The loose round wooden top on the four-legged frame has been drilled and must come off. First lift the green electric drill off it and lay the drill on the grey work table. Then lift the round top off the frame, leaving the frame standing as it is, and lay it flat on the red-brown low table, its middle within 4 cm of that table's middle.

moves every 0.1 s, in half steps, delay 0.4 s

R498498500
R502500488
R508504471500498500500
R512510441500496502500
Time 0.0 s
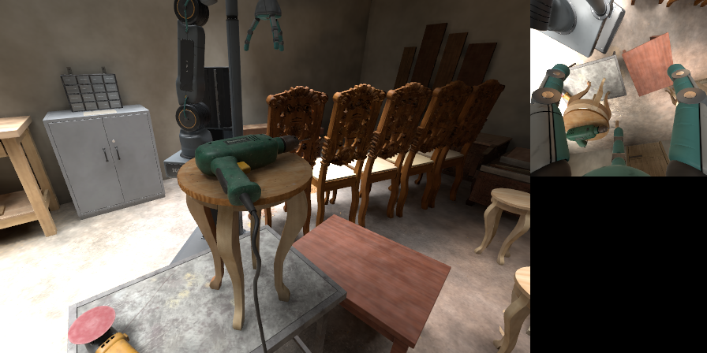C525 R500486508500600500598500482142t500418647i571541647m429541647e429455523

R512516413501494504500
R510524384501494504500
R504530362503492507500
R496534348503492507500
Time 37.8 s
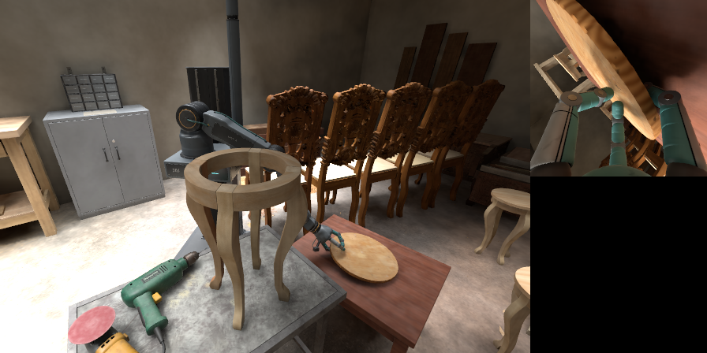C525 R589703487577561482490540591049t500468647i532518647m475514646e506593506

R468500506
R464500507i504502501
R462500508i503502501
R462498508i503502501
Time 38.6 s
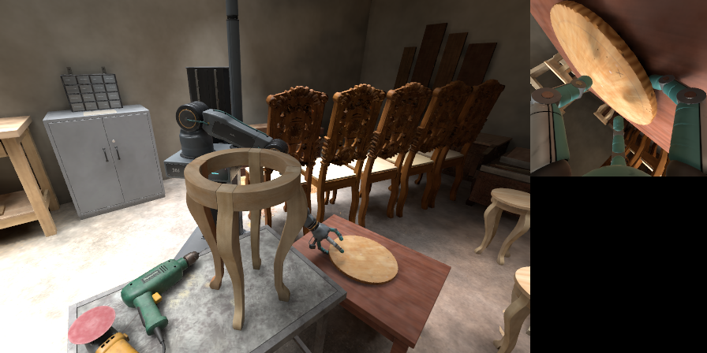C525 R582702489573567484487537592086t500450647i546526646m457525647e509587505

R460480508i502501500
R460458508i501501500
R470426506i498499500
R479402504i497498500
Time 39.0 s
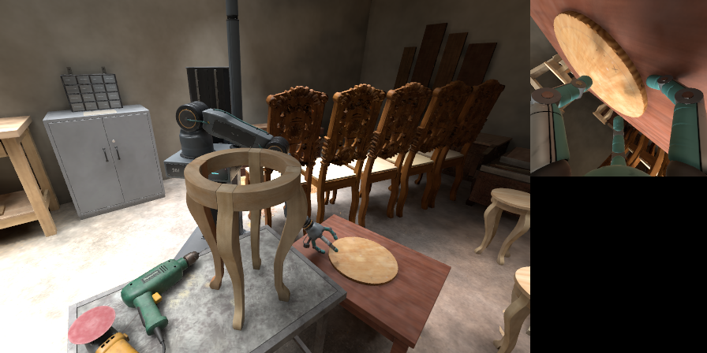C525 R575702490572567484487537592086t500450647i545526647m457525647e509584505

R487392503
R489396502
R492416500
R494436501
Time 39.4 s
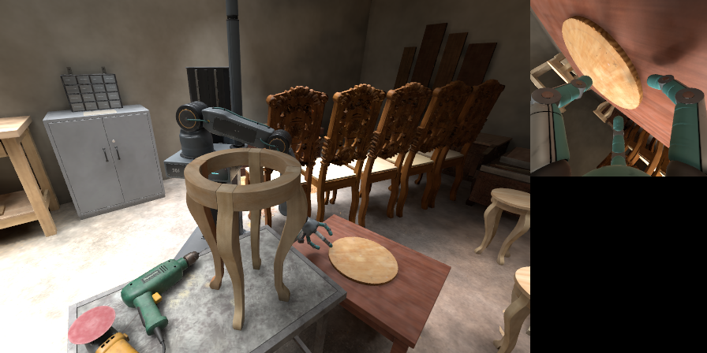C525 R570695491572567484487537592086t500450647i546527647m457525647e512577504

R496462499
hold
hold
hold
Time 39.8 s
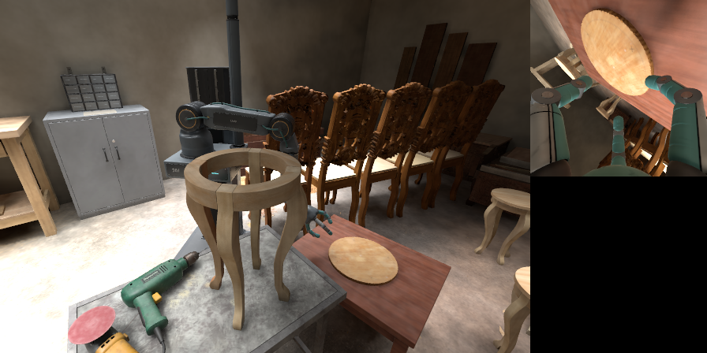C525 R568678492572567484487537592085t500450647i544525647m457525647e514559504

hold
hold
hold
hold
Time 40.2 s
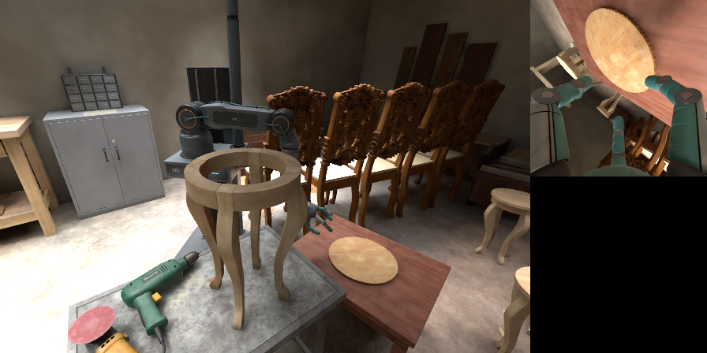C525 R568675492572567484487537592085t500450647i544525647m457525647e514555504

hold
hold
hold
hold
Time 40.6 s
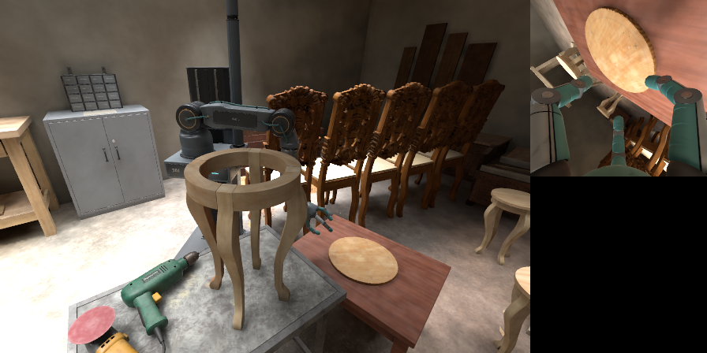C525 R568675492572567484487537592085t500450647i544525647m457525647e514555504

hold
hold
hold
hold
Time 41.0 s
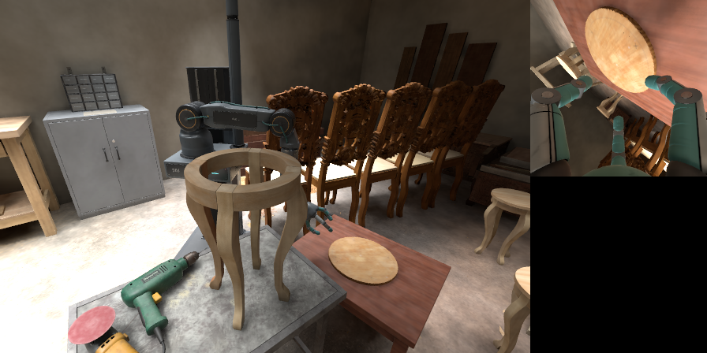C525 R568675492572567484487537592085t500450647i544525647m457525647e514555504

done
